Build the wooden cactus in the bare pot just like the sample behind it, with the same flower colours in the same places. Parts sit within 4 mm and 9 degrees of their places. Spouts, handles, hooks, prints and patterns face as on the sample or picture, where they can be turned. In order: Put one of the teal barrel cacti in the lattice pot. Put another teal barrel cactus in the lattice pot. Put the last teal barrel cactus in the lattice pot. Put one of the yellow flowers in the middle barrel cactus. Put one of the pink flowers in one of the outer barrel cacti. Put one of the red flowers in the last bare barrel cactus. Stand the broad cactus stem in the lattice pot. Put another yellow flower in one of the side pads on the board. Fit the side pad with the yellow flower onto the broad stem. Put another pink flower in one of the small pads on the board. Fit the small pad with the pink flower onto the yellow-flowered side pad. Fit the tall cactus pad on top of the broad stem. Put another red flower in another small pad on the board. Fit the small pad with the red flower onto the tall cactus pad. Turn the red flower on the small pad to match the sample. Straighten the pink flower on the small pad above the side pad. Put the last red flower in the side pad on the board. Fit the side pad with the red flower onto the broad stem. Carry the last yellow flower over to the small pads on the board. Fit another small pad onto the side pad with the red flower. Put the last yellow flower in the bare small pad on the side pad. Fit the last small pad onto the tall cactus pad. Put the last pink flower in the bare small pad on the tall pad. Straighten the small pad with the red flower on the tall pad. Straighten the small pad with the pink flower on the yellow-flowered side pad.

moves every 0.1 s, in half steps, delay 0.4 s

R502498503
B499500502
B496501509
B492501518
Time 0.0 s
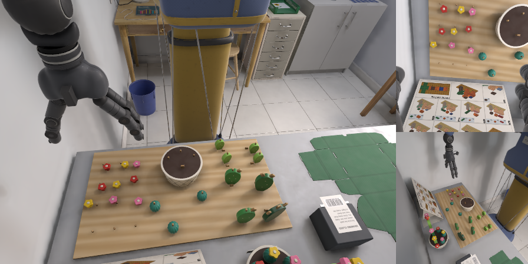C549 R445596331500600500598500518153t500408677i515590678m485590678e516431360

R503494505 B488502527
B485502535
B481503544
B477503552
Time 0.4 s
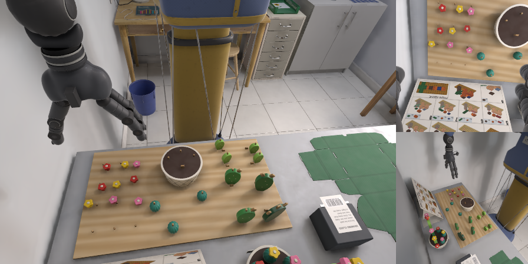C549 R448597330501600500598499519153t500408677i515590678m485590678e517431361

B475503558
B472503565
B469504571
B467504575
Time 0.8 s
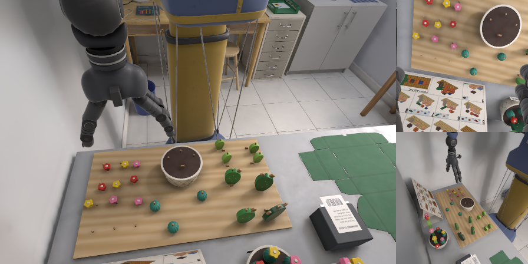C549 R463596331501600500596499529153t500408677i515590678m485590678e530430369

B466504578
B464504582
B463504584
B463504583
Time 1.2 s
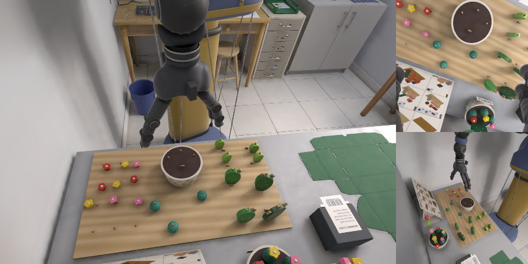C549 R497596339500600501587499549153t500408677i515590678m485590678e551430387

B464504583
B464503582
B465503580
B467504577
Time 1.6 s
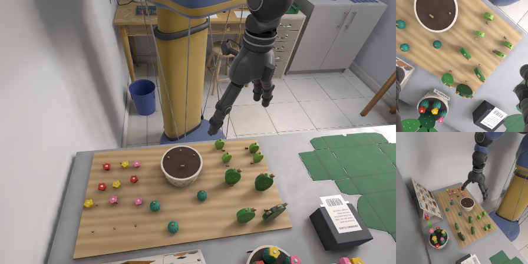C549 R533596355500600501573500568153t500408677i515590678m485590678e573430414

B468504573
B470504567
B474503560
B477503554
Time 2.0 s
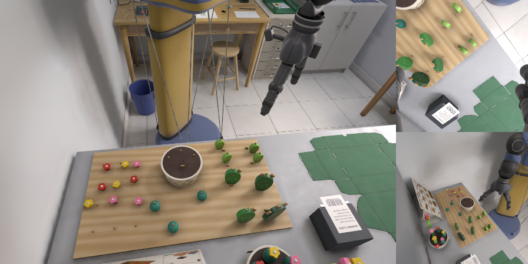C549 R562596379500600501555500584153t500408677i515590678m485590678e588431447

B480503547
B483502538
B487501529
B491501521
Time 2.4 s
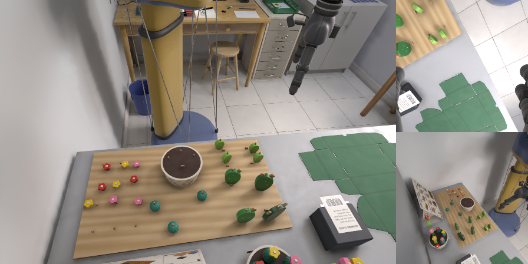C549 R582596404500600500538500593153t500408677i515590678m485590678e594431476

B495501512
hold
hold
hold
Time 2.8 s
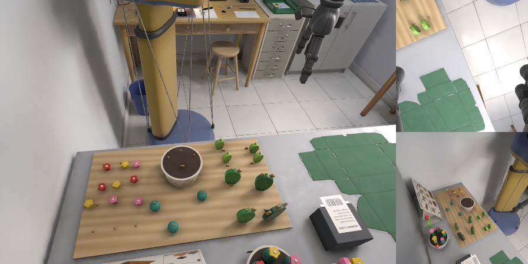C549 R590596418500600500528500596153t500408677i515590678m485590678e595431493

hold
hold
Re497508499
hold
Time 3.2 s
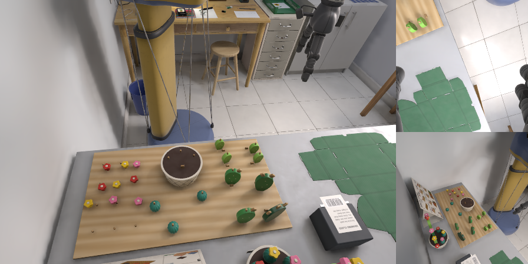C549 R591596420500600501526499596153t500408677i515590678m485590678e595431496

hold
hold
hold
hold
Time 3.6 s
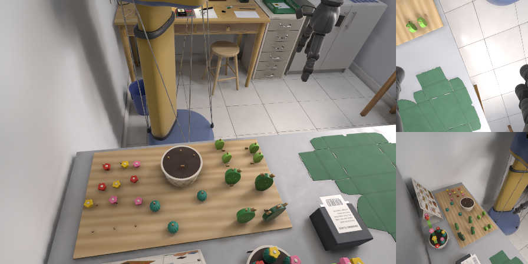C549 R591596420500600501527499596153t500408677i515590678m485590678e594431497

hold
R484496487t500508500i500492500m500492500
R466500468500502500500t500512500i500488500m500488500
R447520449500504500500t500511500i500489500m500489500
R437540437500504500500t500509499i500490499m500490499e522536405
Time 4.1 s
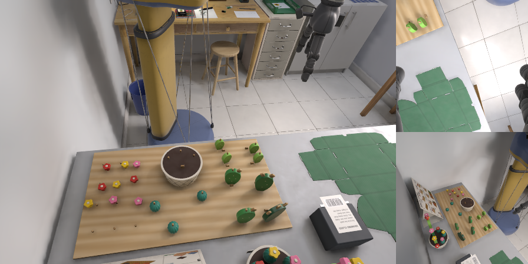C549 R591596420500600501527499596153t500408677i515590678m485590678e594431497

R432550433500506500500t500507500i500489500m500489500e521542393
R430552431497506499500t500506500i500489500m500489500e515546392
R431552436497504499500t500506500i500488500m500488500
R429550437498504501500t500507500i500489500m500489500
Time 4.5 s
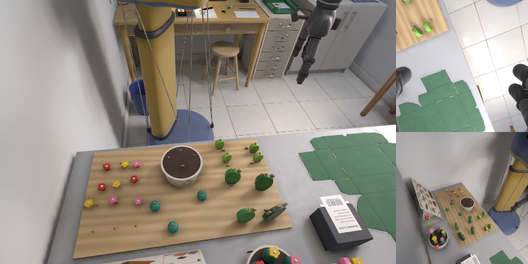C549 R587597415500600501527499596140t500418677i515580679m485580679e595432489

R431550436498506501500t500507500i500489500m500489500e525588417
R432552433497506499500t500508500i500488500m500488500e523596418
R433554435497504499500t500509500i500488500m500488500
R432552433499504498500t500509500i500488500m500488500
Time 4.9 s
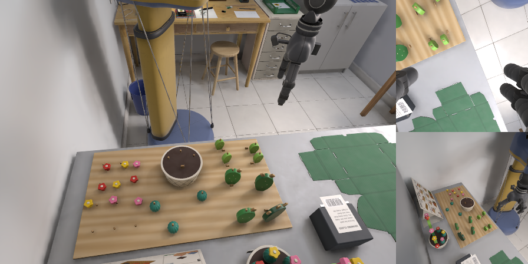C549 R571610399500600501531499595115t500428677i515565678m485565678e598441466

R429552433500506500500t500509500i500488500m500488500
R430550434498506501500t500509500i500488500m500488500
R431550436497504499500t500509500i500488500m500488500
R431550436497504499500t500511500i500489500m500489500e465562400
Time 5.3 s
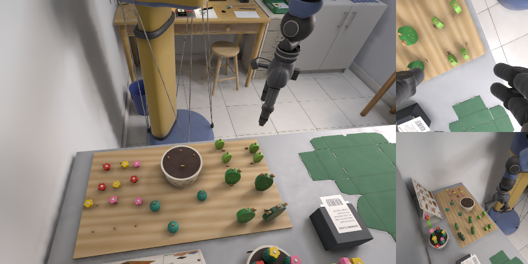C549 R558620386500600501535500594095t500436677i515553678m485553678e601458447

R433552435500506500500t500512500i500494500m500494500
R433552435500506500500t500512500i500496500m500496500
R430552434497504499500t500513500
R430552434497504499500t500503499i500496499m500496499
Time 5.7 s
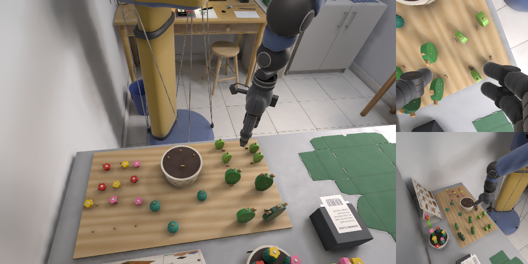C549 R544632371500600501538499593069t500447677i515539678m485539678e597471425

R433550435497506499500t500508497i500492498m500492498
R433552435497506499500t500503499i500499499m500499499
R435554438497504499500t500508499i500497499m500497499
R440554445498504501500t500500501i500504501m500504501
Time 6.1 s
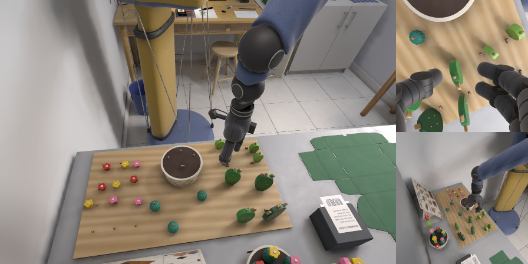C549 R528646354500600501542499591045t500463677i515530678m485530678e588484405

R459548462t500499501
R481538484499502498500e469540470
R493520497e484522484
Re493512493
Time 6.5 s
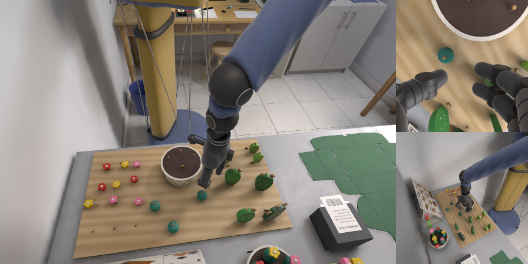C549 R516656341500600500545500589035t500469675i515526677m485526677e577497390

hold
hold
hold
hold
